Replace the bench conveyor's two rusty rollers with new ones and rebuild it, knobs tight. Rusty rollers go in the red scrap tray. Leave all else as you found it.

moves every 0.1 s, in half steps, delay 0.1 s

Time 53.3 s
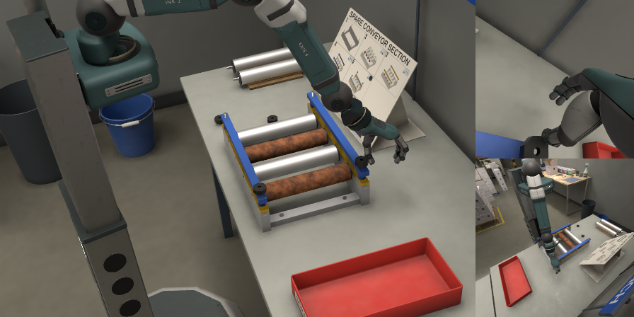C538 R558775591500600500600500494046t510522623i524583625m507583625e484646591

R473502515t510492501
R467502503t506489501
R469502493t502487501
R474502483500504500500t497487501
R482502475500504500500t494489500
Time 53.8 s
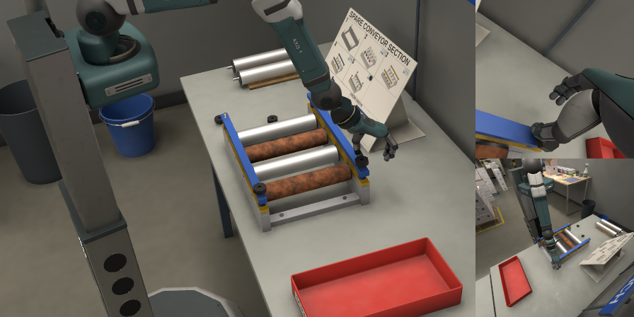C538 R551775591500600500600500493055t525513625i524583625m507583625e483643591

R494500470500504500500t493492500
R507500469500506500500t491496500
R518500475t490501500
R528498483t490505500
R531498493t492509500
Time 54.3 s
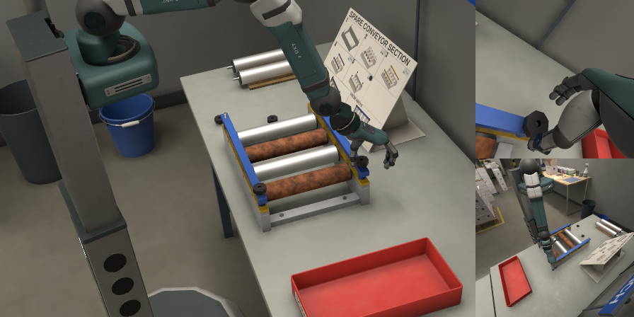C538 R552775584499600500599501489068t514500624i524583625m507583625e483644588

R532498505t497512500
R528498518500496500500t501513500
R519498526499496499500t507513501
R507498531500496497500t512510501
R493502534500496500500t513504501
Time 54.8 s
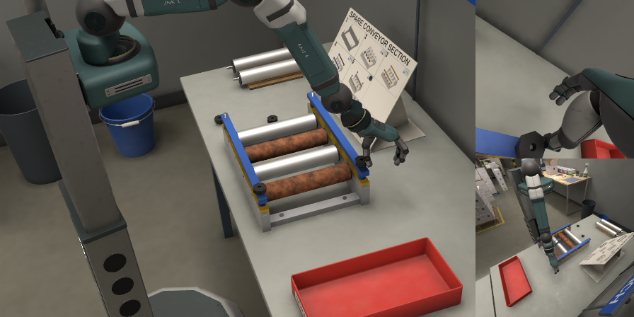C538 R558774589500600500600500493049t506519623i524583625m507583625e484646591

R481504526500496500500t513498501
R471504516t510493501
R469502502t507490501
R468502492501502501500t502488501
R472502482501504501500t498487501
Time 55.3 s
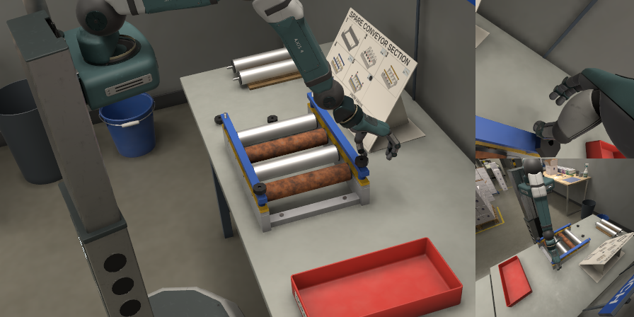C538 R552775592500600500600500494050t524518624i524583625m507583625e483643592

R481502477500504500500t495488501
R492500483t493490500
Rt492495500
R501500499500500500500t491499500
Rt491502500
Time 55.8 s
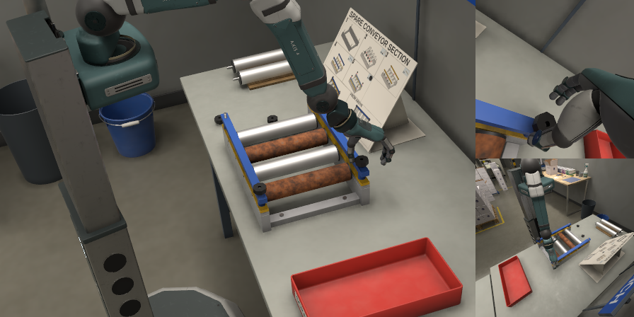C538 R549775589500600500600500492064t518503624i524583625m507583625e483643590

R501498499t492505500
R505496487500502500500t495506500
R511496476500504500500t497506500
R519498477500504500500t499507500
R526498484t500509500
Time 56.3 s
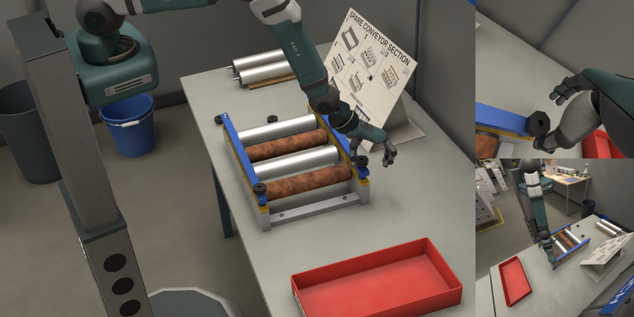C538 R551775585500600500599500490063t511505624i524583625m507583625e483643588

R530498494t502510500
R530498505t504510500
R525500518500496500500t507509500
R517500528500494500500t509507500
R505502531t510502501
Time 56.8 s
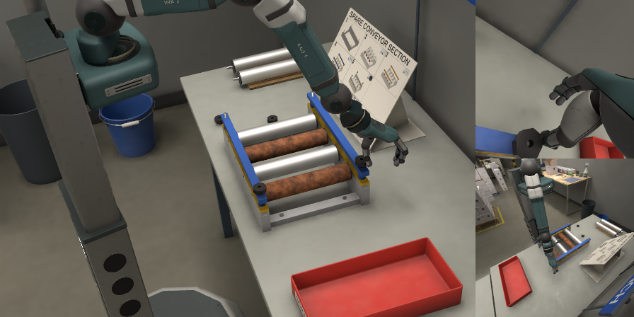C538 R558774587500600500600500492050t510518623i524583625m507583625e483646590

R492502529501496499500t509498501
R481502523500496500500t507494501
R472502517t505492501
R467502506t502490501
R466502496t499489501
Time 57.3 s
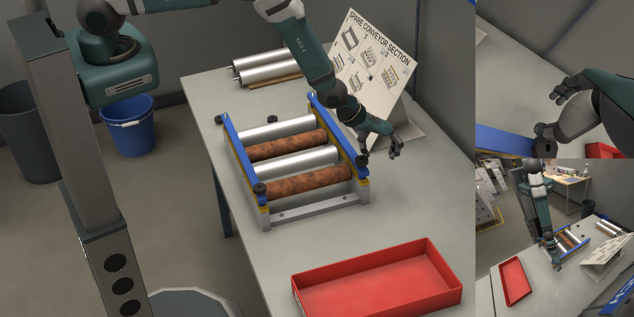C538 R554774592500600500600500495049t523519624i524583625m507583625e483644592

R471504483500504500500t495488500
R481502474500504500500t493489500
R493502469500504500500t491492500
R507500469500506500500t490497500
R518500475t490503499
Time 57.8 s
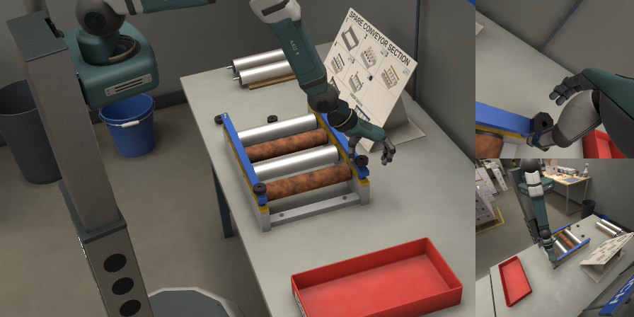C538 R550774586500600500599500490067t519501624i524583625m507583625e483642589

R526500484t491507499
R530500494t494510500
R531498507t498510500
R525498518500496500500t503510501
R516500526500496500500t507510501
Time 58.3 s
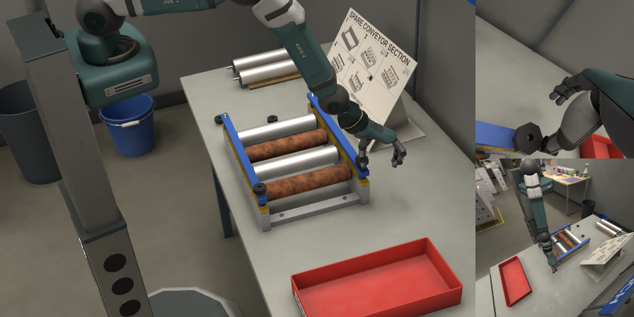C538 R557774585500600500600500491059t504508623i524583625m507583625e483646589

R506500530500496500500t510507501
R492502532500496500500t511502501
R479502525500496500500t509496501
R471502516t506493501
R469504505t503491500
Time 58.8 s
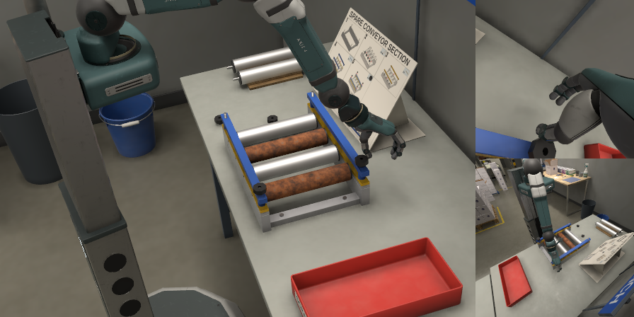C538 R555774592500600500600500495049t520519624i524583625m507583625e483644592

R469504493500502500500t499490500
R474502483500504500500t496492500
R481502477500504500500t492499500
R481500485t493510500i500497500m500497500
R477500496t496518499i500494500m500494499
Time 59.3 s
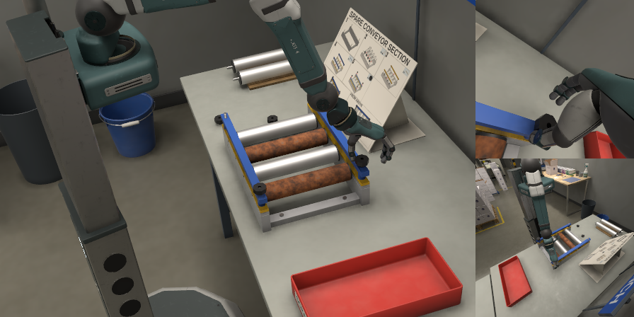C538 R549774589500600500600500492058t518509624i524582625m507583625e483641590

R477502502t499523497i499491499m500492498
R483500502t500521496i499492499m500492498
Rt499496501i500501500m500500501
R500498500t498489502i501503501
Rt498487502
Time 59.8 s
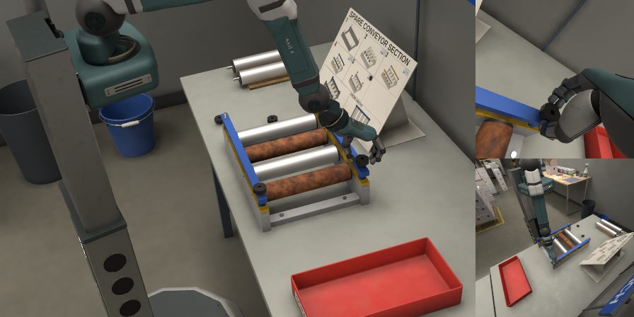C538 R545774589500600500600500492041t515520624i523577625m507576625e483640590

Rt499494500
Rt500508500i500494500m500494500
Rt501514500i500488500m500488500
Rt501513500i500487500m500488500
Rt500503500i500497500m500498500
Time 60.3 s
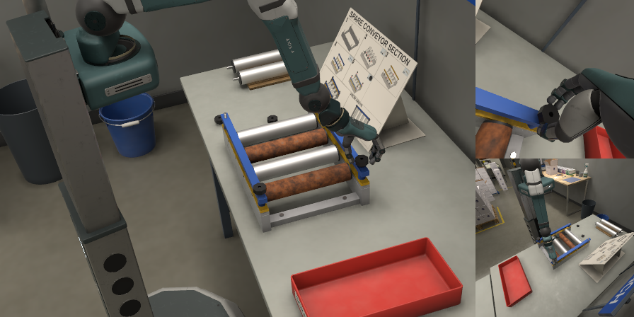C538 R545774589500600500600500492030t515524625i524568626m507569626e483640590

Rt501507498i499499499m500499499
Rt501515495i499496498m500496497
R500498500t502522493i499491497m499491496
R500486500t502519494
R499474499t502520495i499489498m499490497
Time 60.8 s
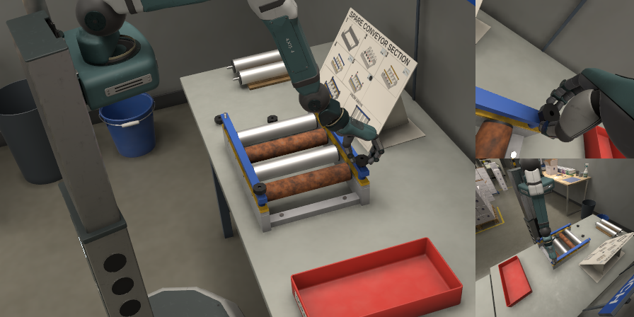C538 R545773589500600500600500492028t515526624i524569625m506569625e482639590

R496470493500502500500m500490497
R491470481500504500500i498489497
R483478461500508500500
R475486447500512500500
R474492445500512500500
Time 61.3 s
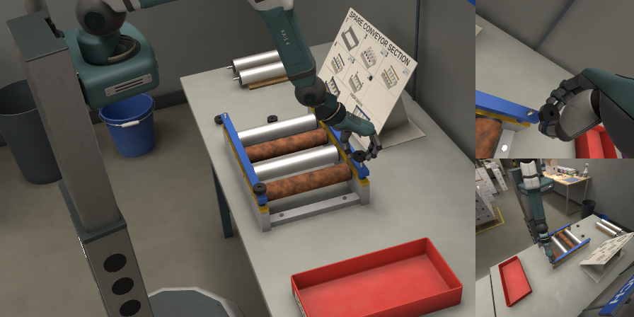C538 R541766581500600500599500486027t515526624i524568625m506568625e480632586

R479496454500510500500
R483504461499508501500
R486512464499506501500
R483534464500508500500
R482556460500510500500
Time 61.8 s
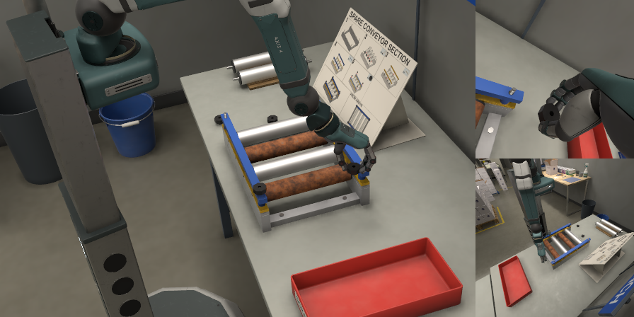C538 R536769571500600500598500478027t515526624i524568625m506568625e480633579

R484576463500508500500
R486590467500506500500
R486594470500506500500
R488592473500506500500
R491580481
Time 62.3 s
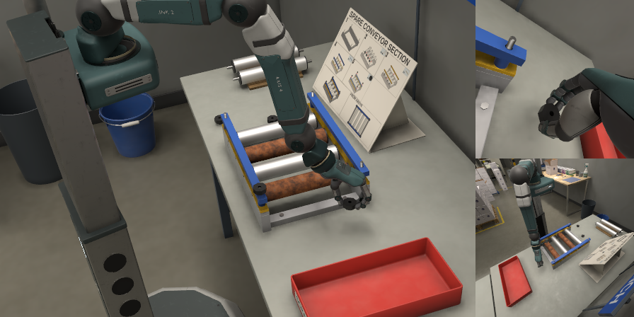C538 R533793562499600501596501472027t515526624i524568625m506568625e481656573

R495564491499502499500
R497544497
R499530499t501515496i499493498m500493498
R500514500t500505499i500497499m500498499
Rt500499500i500501500m500501500
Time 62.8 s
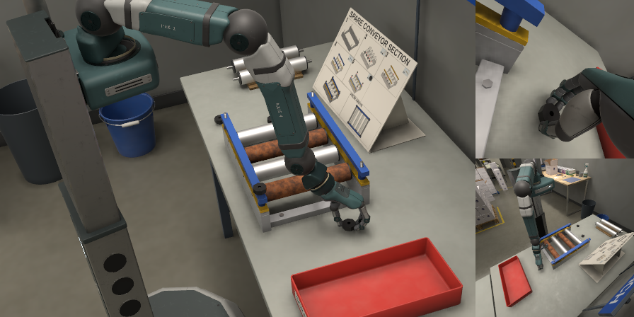C538 R532804561500600500596500471028t515525624i524568625m506568625e480667573

R500500500t500497500i500503500m500503500
Rt500495500i500505500m500505500
Rt500492500i500508500m500508500
Rt500494500i500505500m500505500
Rt500497500
